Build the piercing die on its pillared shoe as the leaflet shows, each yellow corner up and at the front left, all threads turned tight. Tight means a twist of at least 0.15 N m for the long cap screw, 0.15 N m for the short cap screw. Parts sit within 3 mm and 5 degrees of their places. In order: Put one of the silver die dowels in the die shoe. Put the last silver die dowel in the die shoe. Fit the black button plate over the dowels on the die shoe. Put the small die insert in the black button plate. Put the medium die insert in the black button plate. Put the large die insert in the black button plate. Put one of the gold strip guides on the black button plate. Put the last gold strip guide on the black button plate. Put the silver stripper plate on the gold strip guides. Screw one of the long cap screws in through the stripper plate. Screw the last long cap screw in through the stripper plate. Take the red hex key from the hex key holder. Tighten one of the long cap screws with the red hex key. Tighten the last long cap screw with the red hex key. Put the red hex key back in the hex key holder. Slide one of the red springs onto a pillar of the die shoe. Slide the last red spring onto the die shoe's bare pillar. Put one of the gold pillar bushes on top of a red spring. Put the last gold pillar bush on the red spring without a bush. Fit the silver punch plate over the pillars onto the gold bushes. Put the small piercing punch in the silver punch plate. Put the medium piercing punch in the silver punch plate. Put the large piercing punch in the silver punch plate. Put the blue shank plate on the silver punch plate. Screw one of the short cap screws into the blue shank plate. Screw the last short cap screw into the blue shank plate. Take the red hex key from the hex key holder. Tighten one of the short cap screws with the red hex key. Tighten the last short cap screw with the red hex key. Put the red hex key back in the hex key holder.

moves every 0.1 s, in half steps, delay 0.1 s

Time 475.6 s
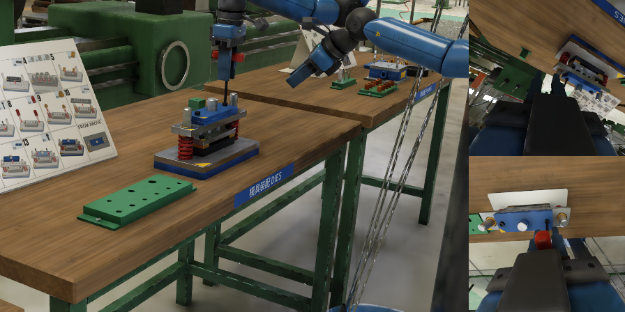C518 R501583667499600500539500592022e572539702 L541582673441568543465527410022e639549600

R501500498498492499500
R501498498498484499500
R503490499
R502478501
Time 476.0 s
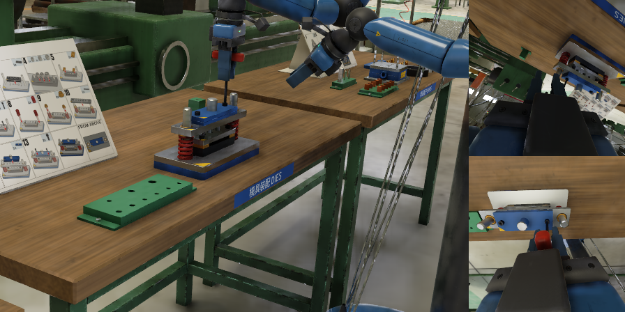C518 R501583667499600500535500594022e572539702 L541582673441568543465527410022e639549600

R499466506500496500500
R494462518500492500500
R490474541501480498500
R481490563500468500500
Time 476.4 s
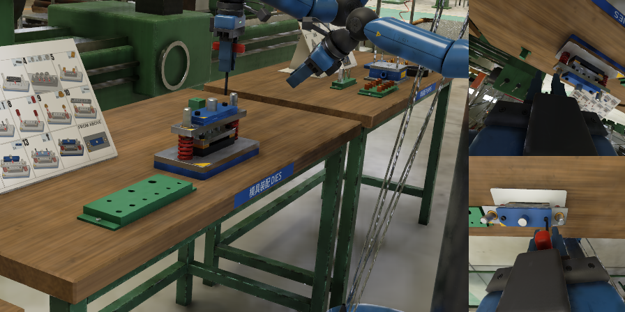C518 R501577668499600499531501595022e571538702 L541582673441568543465527410022e639549600

R476502584500456500500
R473508598500450500500
R472514607502446501500
R471518608502444501500
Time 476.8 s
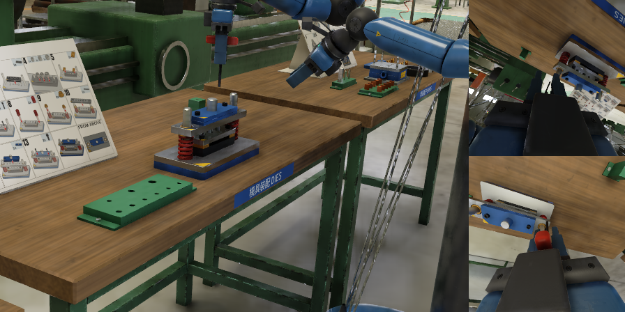C518 R496576686500600499499501600022e570539709 L541582673441568543465527410022e639549600

R471520608502444501500
R471520608502444501500
R471524608500444500500
R471526608500444500500
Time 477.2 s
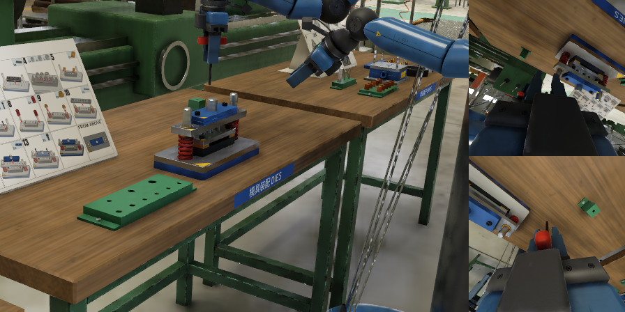C518 R489581710500600499457501590022e567538719 L541582673441568543465527410022e639549600

R470528606502444501500
R473532600502448501500
R477536586502454501500
R482542566502462501500
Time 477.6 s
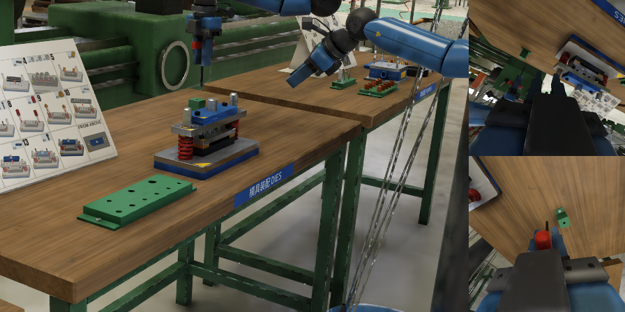C518 R483587734501600499424501565022e562535728 L541582673441568543465527410022e639549600

R486540543501476503500
R493534524501490503500
R497522510500496500500
R499512502
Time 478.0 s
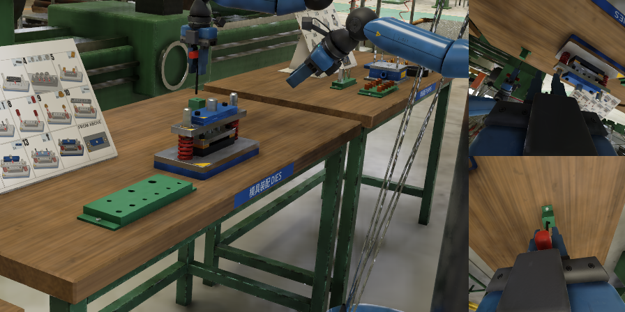C518 R480596745500600499413500549022e559532733 L541582673441568543465527410022e639549600

hold
R501500498
hold
R500500500
hold
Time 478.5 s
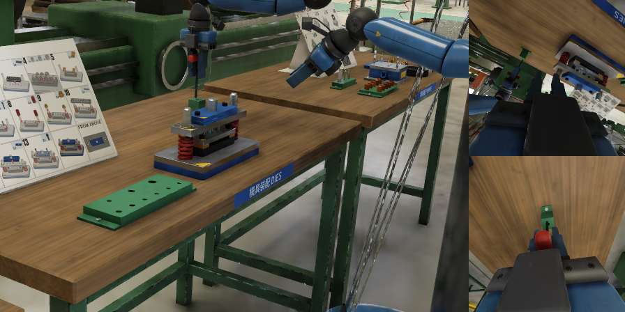C518 R480598745501600499413501549022e558531733 L541582673441568543465527410022e639549600

hold
R505504508502500501500
R507508516
R506514513
R502516504
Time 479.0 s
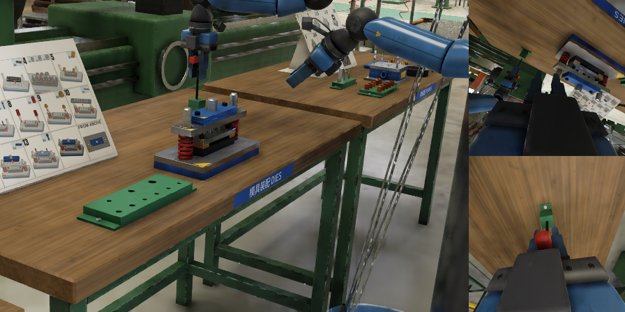C518 R481600747500600500413500549022e559532733 L541582673441568543465527410022e639549600

hold
hold
hold
hold
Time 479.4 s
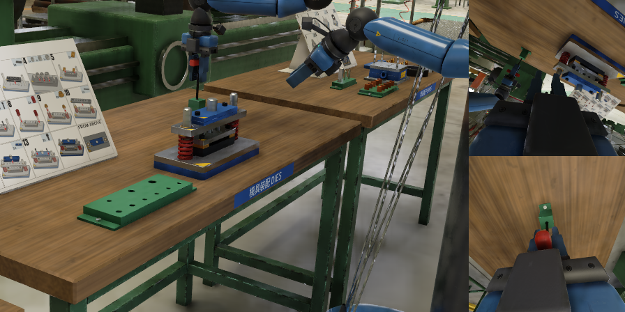C518 R481601747500600500413500549022e559532734 L541582673441568543465527410022e639549600

R500512500
R500526500
R500536500
R500538500
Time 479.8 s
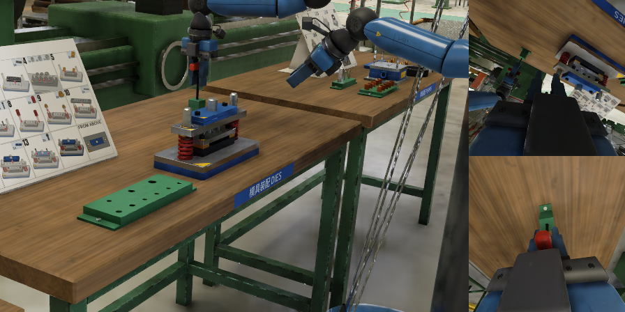C518 R481605747500600500413500549022e558531734 L541582673441568543465527410022e639549600

R500534500
R500528500
R500520500
R500510500500500500514
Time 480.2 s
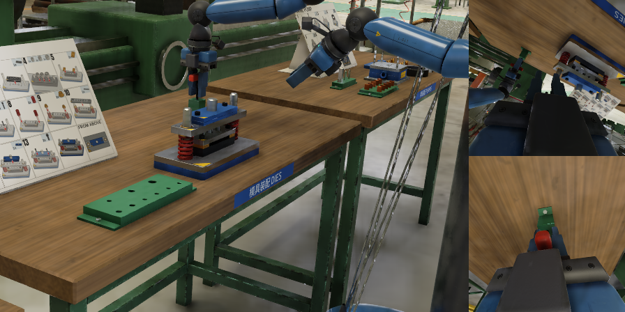C518 R481613747500600500413500549022e555529734 L541582673441568543465527410022e639549600

hold
hold
hold
hold
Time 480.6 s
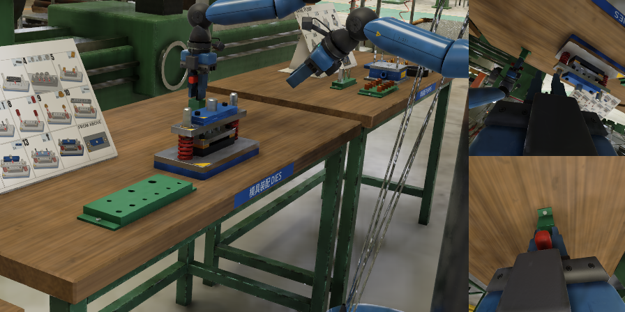C518 R481614747500600500413500549027e555528734 L541582673441568543465527410022e639549600

hold
hold
hold
hold
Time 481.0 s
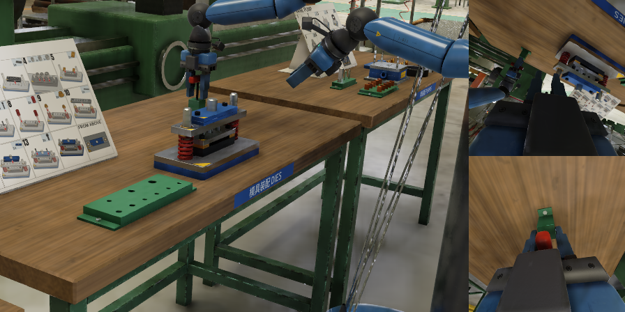C518 R481614747500600500413500549036e555528734 L541582673441568543465527410022e639549600

R500484500 L505502496496500495500
R500468500 L510506492490500489500
R502456501 L511506490489500487500
R502448501 L511504490489500487500
